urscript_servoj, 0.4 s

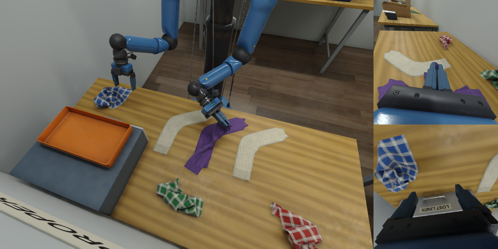R joints 28 2 119 9 -105 -25, 452 -377 174, 31 0 -95, 0 100 0, 94. L joints -32 6 86 -71 -94 -91, 513 193 155, 46 83 -33, 88 -48 0, 6. Torso joints 750. Base. Camera 1004 201 885, -50 -21 -84, -33 94 -4
servoj([0.4879, 0.0403, 2.0764, 0.1494, -1.8307, -0.4311]) # right
rq_move(0) # right
servoj([-0.5600, 0.0977, 1.5024, -1.2358, -1.6341, -1.5805]) # left
rq_move(239) # left
set_torso([0.750])
set_base([0.000, 0.000, 0.0000])

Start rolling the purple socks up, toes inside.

servoj([-0.5581, 0.0174, 1.5340, -1.1900, -1.6142, -1.5357]) # left
rq_move(248) # left
set_base([0.000, 0.000, -0.0003])
